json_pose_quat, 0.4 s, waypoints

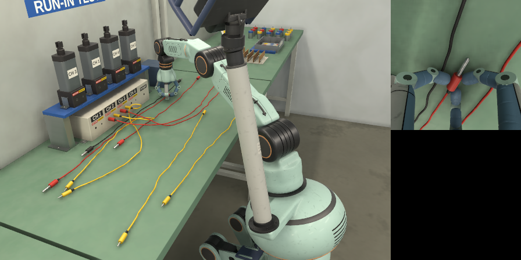R 640 -166 -1, 2 -1 -100, -98 -19 -1, 21, tips 0 -19 132, 16 9 132, -16 9 132. Base. Camera -434 888 631, 57 -67 -48, -77 -64 -3
{"arm": {"position": [0.640, -0.166, -0.001], "rotation": [0.001, -0.770, 0.638, -0.009], "gripper": 0.021, "thumb": [0.000, -0.019, 0.132], "index": [0.016, 0.009, 0.132], "middle": [-0.016, 0.009, 0.132]}, "base": [0.000, 0.000, 0.000]}

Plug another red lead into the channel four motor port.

{"arm": {"position": [0.640, -0.166, -0.006], "rotation": [-0.003, -0.770, 0.638, -0.006], "gripper": 0.014, "thumb": [0.000, -0.017, 0.131], "index": [0.012, 0.008, 0.131], "middle": [-0.012, 0.008, 0.131]}}
